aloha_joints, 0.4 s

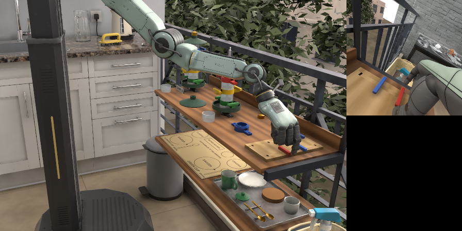R joints 37 44 39 -21 -50 52, 679 -498 40, 17 4 -99, 22 -98 0, 44, tips 20 13 149, 19 99 150, 8 53 90, -13 49 80. Torso joints 669. Base. Camera 78 -1511 570, 19 91 -36, 98 -20 1
[0.650, 0.773, 0.684, -0.374, -0.881, 0.909, 0.38, 0.020, 0.013, 0.149, 0.019, 0.099, 0.150, 0.008, 0.053, 0.090, -0.013, 0.049, 0.080, 0.669, 0.000, 0.000, 0.000]

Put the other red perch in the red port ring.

[0.650, 0.787, 0.629, -0.386, -0.843, 0.928, 0.38, 0.019, 0.012, 0.149, 0.019, 0.099, 0.150, 0.008, 0.053, 0.090, -0.013, 0.049, 0.080, 0.669, 0.000, 0.000, 0.000]
